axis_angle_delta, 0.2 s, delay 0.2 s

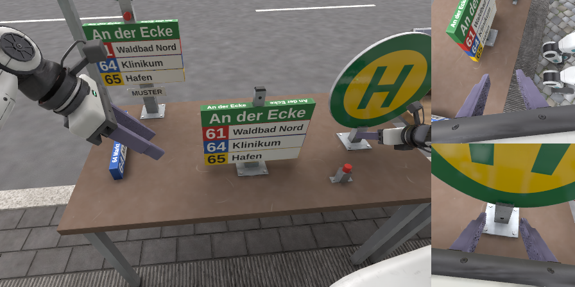R 572 -451 85, 75 -13 -65, -17 -99 0, 68. L 479 295 328, 11 -55 -83, -98 -21 1, 54. Base. Camera 103 251 664, 70 -17 -69, -26 -97 -2

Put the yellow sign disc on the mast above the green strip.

right position: 0.4 0.0 -0.3; rotation: 0.02 0.02 -1.00 0.5
left position: 0.0 0.0 0.0
base: 0.0 0.0 0.0
